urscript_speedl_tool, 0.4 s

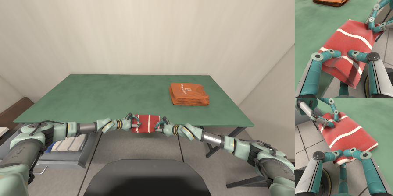R 69 637 385, -67 58 47, 73 41 54, 5, tips 0 -11 143, 9 2 142, -10 3 142. L -68 642 428, 73 52 43, 65 -38 -65, 22, tips 0 20 144, 16 -9 143, -16 -9 143. Base. Head 0 42. Camera 1463, 0 67 74, 100 0 0

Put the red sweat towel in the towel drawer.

speedl(in_tool([0.000, 0.000, 0.000, 0.00, 0.00, 0.00]), a=5) # right
rq_move(213) # right
set_thumb([0.000, 0.000, 0.000]) # right
set_index([0.000, 0.000, 0.000]) # right
set_middle([0.000, 0.000, 0.000]) # right
speedl(in_tool([0.002, -0.004, -0.006, 0.08, 0.01, -0.11]), a=5) # left
rq_move(203) # left
set_thumb([0.000, 0.003, 0.007]) # left
set_index([0.002, -0.002, 0.008]) # left
set_middle([-0.003, -0.002, 0.008]) # left
set_base([0.000, 0.000, 0.000])
set_head([0.00, 0.00])
